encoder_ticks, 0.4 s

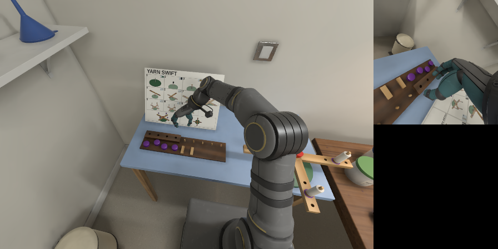R joints -8 31 17 84 31 63 -94, 450 262 159, 0 -1 -100, -23 97 -1, 40, tips 12 13 104, 18 65 105, 3 66 105. Torso joints 514. Base. Camera 16 172 682, 64 11 -76, 17 -99 0
1956,2400,2244,3008,2402,2765,974,40,12,13,104,18,65,105,3,66,105,514,0,0,2048

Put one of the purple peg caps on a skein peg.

1849,2531,2288,2938,2351,2733,936,40,12,13,104,18,66,105,3,66,105,514,0,0,2048
